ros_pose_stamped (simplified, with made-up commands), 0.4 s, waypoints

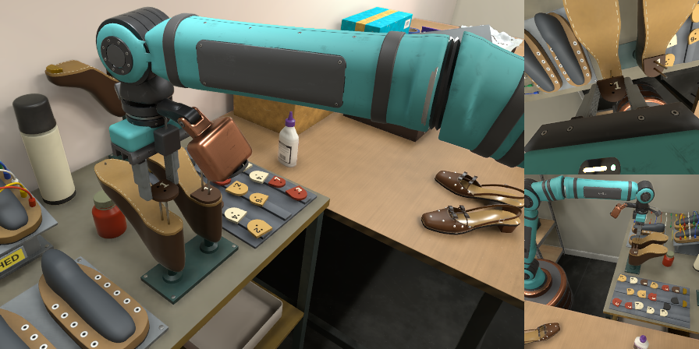R 823 -60 223, 0 0 -100, -30 -96 0, 45. Base. Camera 489 389 622, 27 -77 -57, -93 -35 3
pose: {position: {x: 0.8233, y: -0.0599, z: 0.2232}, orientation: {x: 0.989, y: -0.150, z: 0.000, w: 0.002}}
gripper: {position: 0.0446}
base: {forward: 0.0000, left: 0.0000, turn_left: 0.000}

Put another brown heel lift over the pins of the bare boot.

pose: {position: {x: 0.8235, y: -0.0591, z: 0.2047}, orientation: {x: 0.989, y: -0.150, z: 0.000, w: 0.002}}
gripper: {position: 0.0356}
